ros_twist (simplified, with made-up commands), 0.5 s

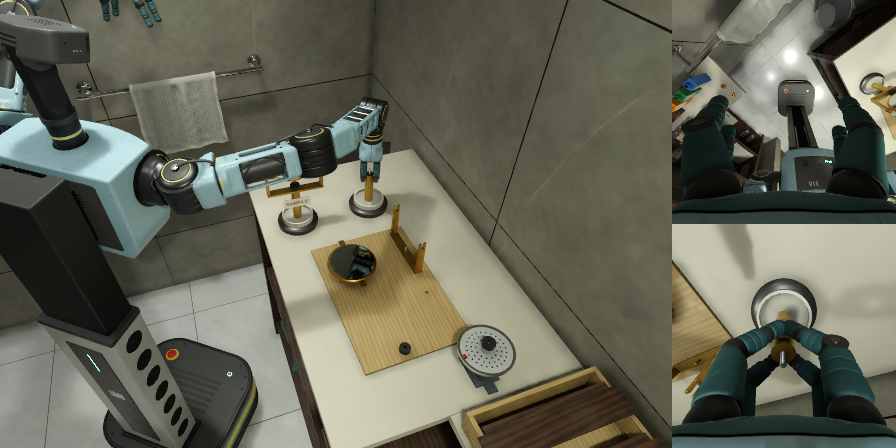R 530 -509 112, 0 0 -100, 97 26 0, 0, tips 19 -5 130, 19 5 130, -19 5 131, -19 -5 131. L 492 147 514, 0 0 -100, 0 -100 0, 112, tips 19 66 131, 19 -66 131, -19 -66 131, -19 66 131. Base. Camera -524 -781 986, 67 24 -70, 33 -94 -1

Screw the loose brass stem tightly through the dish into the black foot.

right_twist: {linear: {x: 0.000, y: -0.001, z: 0.000}, angular: {x: 0.01, y: 0.00, z: 1.77}}
right_gripper: {position: 0.009}
right_thumb: {thumb_x: 0.002, thumb_y: -0.040, thumb_z: 0.016}
right_index: {index_x: 0.000, index_y: 0.057, index_z: 0.028}
right_middle: {middle_x: 0.000, middle_y: 0.059, middle_z: 0.028}
right_ring: {ring_x: 0.000, ring_y: -0.060, ring_z: 0.028}
left_twist: {linear: {x: 0.000, y: 0.000, z: 0.000}, angular: {x: 0.00, y: 0.00, z: 0.00}}
left_gripper: {position: 0.112}
left_thumb: {thumb_x: 0.000, thumb_y: 0.000, thumb_z: 0.000}
left_index: {index_x: 0.000, index_y: 0.000, index_z: 0.000}
left_middle: {middle_x: 0.000, middle_y: 0.000, middle_z: 0.000}
left_ring: {ring_x: 0.000, ring_y: 0.000, ring_z: 0.000}
cmd_vel: {linear: {x: 0.000, y: 0.000}, angular: {z: 0.000}}
